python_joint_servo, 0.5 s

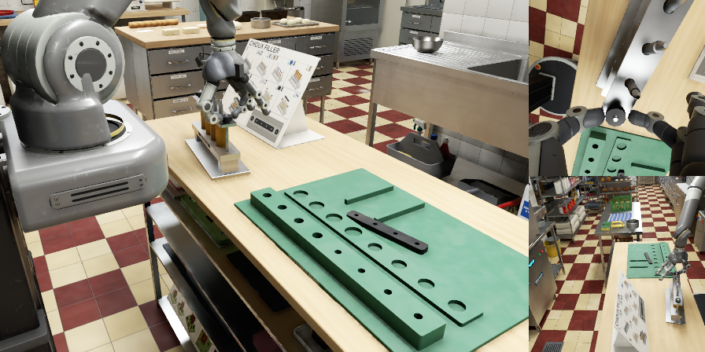R joints -20 38 28 105 -40 49 36, 464 359 998, 2 0 -100, 97 24 2, 33, tips 0 -29 157, 30 111 168, 0 27 160, -30 112 167. Torso joints 868. Base. Camera -19 -650 1375, 46 78 -44, 86 -51 0
arm.servo_j([-0.347, 0.662, 0.490, 1.837, -0.690, 0.862, 0.626])
arm.gripper.move(0.033)
arm.move_thumb(0.000, -0.029, 0.157)
arm.move_index(0.030, 0.111, 0.168)
arm.move_middle(0.000, 0.027, 0.160)
arm.move_ring(-0.030, 0.112, 0.167)
torso.move(0.868)
base.move(0.000, 0.000, 0.000)

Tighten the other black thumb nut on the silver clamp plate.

arm.servo_j([-0.345, 0.664, 0.492, 1.836, -0.688, 0.863, 0.613])
arm.gripper.move(0.024)
arm.move_thumb(0.000, -0.024, 0.159)
arm.move_index(0.030, 0.125, 0.157)
arm.move_middle(0.000, 0.022, 0.160)
arm.move_ring(-0.030, 0.125, 0.157)
